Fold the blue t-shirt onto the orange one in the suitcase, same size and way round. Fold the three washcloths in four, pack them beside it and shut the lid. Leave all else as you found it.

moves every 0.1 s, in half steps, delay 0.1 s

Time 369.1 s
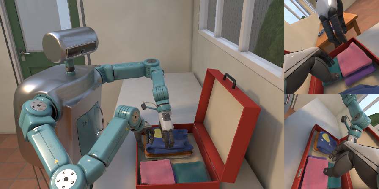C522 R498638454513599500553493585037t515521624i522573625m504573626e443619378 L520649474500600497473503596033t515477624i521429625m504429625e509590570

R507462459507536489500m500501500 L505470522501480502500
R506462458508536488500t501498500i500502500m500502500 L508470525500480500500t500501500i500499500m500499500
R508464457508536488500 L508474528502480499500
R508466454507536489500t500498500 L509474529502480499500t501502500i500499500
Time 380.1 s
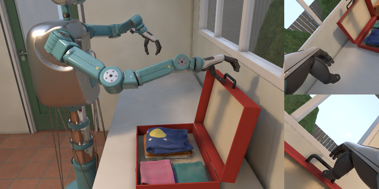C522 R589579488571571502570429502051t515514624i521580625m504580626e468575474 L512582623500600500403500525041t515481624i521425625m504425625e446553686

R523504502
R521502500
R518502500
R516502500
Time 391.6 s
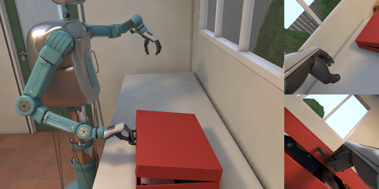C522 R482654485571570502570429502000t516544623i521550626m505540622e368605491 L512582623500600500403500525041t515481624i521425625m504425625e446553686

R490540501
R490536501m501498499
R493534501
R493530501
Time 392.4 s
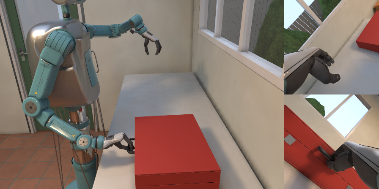C522 R480666485572570502570428502000t516545622i521551626m504540622e373609496 L512582624500600500403500525041t515481624i521425625m504425625e446553686

Ri497472485
hold
Rt507524487m501496497
hold
Rt506523488i497473486
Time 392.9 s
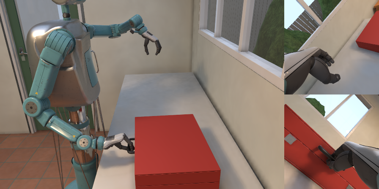C522 R480666485571570502570429502000t516546622i521551626m505540622e373609496 L512582624500600500403500525041t515481624i521425625m504425625e446553686

Rt503511495i498487494m500498499
R493510501t499500500i500499500m499500500
Rt500499500i500501500m500501500
R493508501t499500500
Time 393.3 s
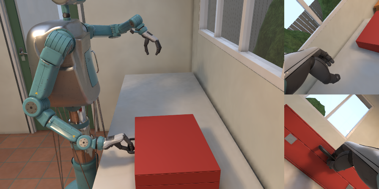C522 R480667485571570502570429502000t516545622i521554626m504541622e373609496 L512582624500600500403500525041t515481624i521425625m504425625e446553686

R491510502t500499500m500501500
R491510502t500499500
R491508502t500493501i500503499m499507500
R490508501t499488502i500509499m499515502
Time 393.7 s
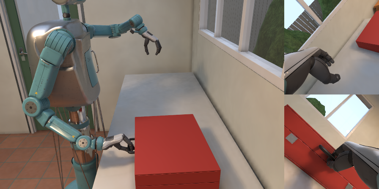C522 R479667485571570502570429503000t516545622i521557627m504544623e373609496 L512582624500600500403500525041t515481624i521425625m504425625e446553686

R491508502t499490501i500503497m499515501
R494504502t499491501i500503497m500515501
R497502503t500492501i500502498m501508501
R496502501t500492501i499505499m501505501
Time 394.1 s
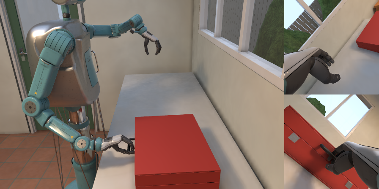C522 R477668485571571502571429502012t515534623i521562624m503560624e372609496 L512582623500600500403500525041t515481624i521425625m504425625e446553686

R496502501t500490500i499507500m501506501
R494502500t500491500i500506502m500507501
R494502500t500492500i500505502m500506501
R496502501t500490500i500508501m500509500
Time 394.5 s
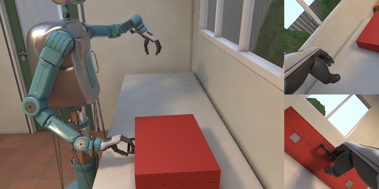C522 R476668485571570502570429502032t515522624i521570625m504569625e372609497 L512582623500600500403500525041t515481624i521425625m504425625e446553686

R496496501t500493500m500508500
R497488500t500501500i500502500m500503500
R500482500t500499500i500503500m500504500
R500476500t500501500i501500500m500501500
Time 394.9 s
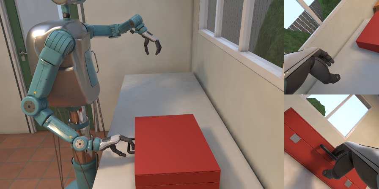C522 R475667485571570502570429502044t515517624i521576625m504576625e370608497 L512582623500600500403500525041t515481624i521425625m504425625e446553686

R497472500t500496500i500504500m500506500
R493468501t499500500i501500500m500503500
R494466500501500502500t500495500i500505500m500506500
R499464498500500503500t500499500i500501500m501500500
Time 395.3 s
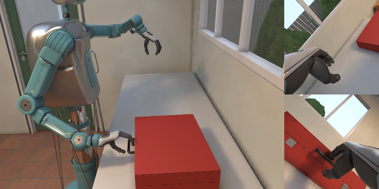C522 R475661485571571502571429502049t515515624i521578625m504580625e366605495 L512582623500600500403500525041t515481624i521425625m504425625e446553686

R504460499500500506500t500494500i500506500m500504500
R504458499500500506500t500499500i499500500m501500500
R506454498500502506500t500495500i500505500m500505500
R509450498500502506500t500498500i500501500m500502500
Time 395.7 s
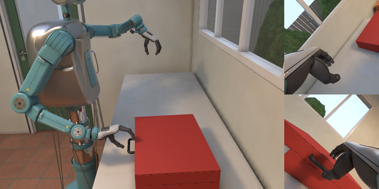C522 R475652484568573502573432502056t515511624i521582625m504583625e362601490 L512582623500600500403500525041t515481624i521425625m504425625e446553686

R512446498501500507500t500494500i500506500m500505500
R513442497499500508500t500496500i500502500m500503500
R514442498499500511500t500495500i500505500m500505500
R517440499499500514500t500496500i500504500
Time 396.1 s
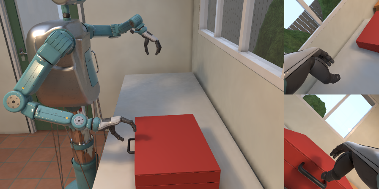C522 R477641484563577501577437502066t515506624i521587625m504587625e361595479 L512582623500600500403500525041t515481624i521425625m504425625e446553686

R520440499500500516500t500495500i500506500m500505500
R521440497500500518500t500495500i500505500m500503500
R524442498499500517500t500495500i500505500m500505500
R526442499499500517500t500494500i500505500m500503500e556462418
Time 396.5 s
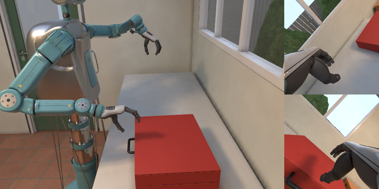C522 R480630484555584501584445502076t515501624i521592626m504592625e365590465 L512582623500600500403500525041t515481624i521425625m504425625e446553686

R527446501500500516500i500505500m500506500e563460423
R527448501500500516500t501495500i500505500m500502500
R526452499499500514500t501496500i500504500m500506500
R526456499499500514500t500496500i500504500m500503500
